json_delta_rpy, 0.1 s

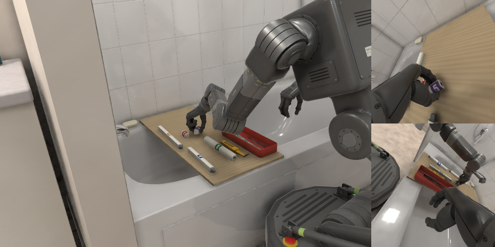R 398 -208 114, 0 0 -100, 27 96 0, 34, tips 15 22 124, 24 71 125, 6 71 125, -10 40 66, -21 39 59. L 683 102 39, 0 1 -100, -90 -43 0, 17, tips 16 -29 124, 24 -61 125, 7 -61 125, -10 -40 62, -21 -40 56. Base. Camera -392 860 660, 77 -50 -41, -57 -82 -8

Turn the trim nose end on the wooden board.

{"right": {"grip": 0.36}, "left": {"grip": 0.02, "ring": {"ring_x": 0.1, "ring_y": 0.1, "ring_z": -1.5}, "little": {"little_x": -0.7, "little_y": -0.4, "little_z": -1.6}}}
